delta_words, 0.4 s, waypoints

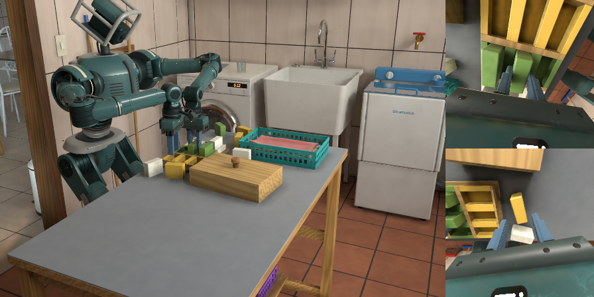R -184 581 1546, 0 100 0, -23 0 -97, 47. L -121 633 1729, 0 100 1, -90 0 43, 27. Base. Camera 693, 0 35 94, 100 1 0

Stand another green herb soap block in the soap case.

L down 5 tipaway 0 close 27 B500500500
